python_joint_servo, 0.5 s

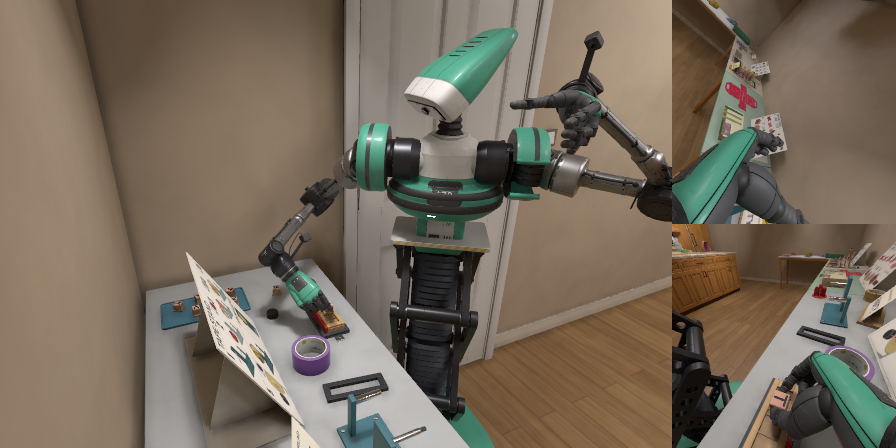R joints -39 39 26 113 95 -79 -40, 215 -299 66, -38 43 -82, 76 65 -1, 9, tips 16 29 124, 16 61 125, 7 45 63, -11 43 55, -22 42 50. L joints 74 62 -25 136 -119 74 -39, 426 130 634, 54 -84 -9, -82 -55 18, 96, tips 15 12 123, 21 -106 124, 4 -106 125, -13 -107 122, -28 -104 102. Torso joints 356. Base. Camera 1162 -40 718, -90 -22 -38, -23 97 -1
right.servo_j([-0.684, 0.684, 0.460, 1.971, 1.666, -1.387, -0.695])
right.gripper.move(0.009)
right.move_thumb(0.016, 0.029, 0.124)
right.move_index(0.016, 0.061, 0.125)
right.move_middle(0.007, 0.045, 0.063)
right.move_ring(-0.011, 0.043, 0.055)
right.move_little(-0.022, 0.042, 0.050)
left.servo_j([1.290, 1.090, -0.443, 2.367, -2.078, 1.296, -0.689])
left.gripper.move(0.096)
left.move_thumb(0.015, 0.012, 0.123)
left.move_index(0.021, -0.106, 0.124)
left.move_middle(0.004, -0.106, 0.125)
left.move_ring(-0.013, -0.107, 0.122)
left.move_little(-0.028, -0.104, 0.102)
torso.move(0.356)
base.move(0.000, 0.000, 0.000)

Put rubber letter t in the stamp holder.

right.servo_j([-0.682, 0.671, 0.431, 1.956, 1.648, -1.369, -0.716])
right.gripper.move(0.000)
right.move_thumb(0.017, 0.046, 0.119)
right.move_index(0.018, 0.045, 0.120)
right.move_ring(-0.011, 0.044, 0.055)
right.move_little(-0.021, 0.042, 0.051)
